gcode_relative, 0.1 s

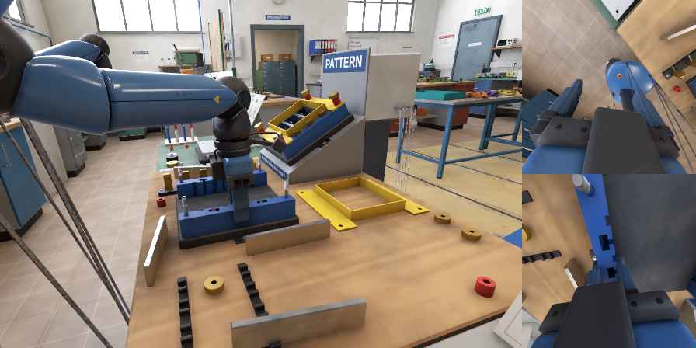R 310 -235 50, 1 -1 -100, 57 82 0, 28. L 337 298 175, 0 0 -100, 0 -100 0, 94. Base. Camera -64 -588 313, 74 58 -34, 60 -80 -4

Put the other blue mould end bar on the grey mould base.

T1 G91 G1 X-0.4 Y-0.3 Z-0.5 A0.0 B0.0 C0.0 S39.9
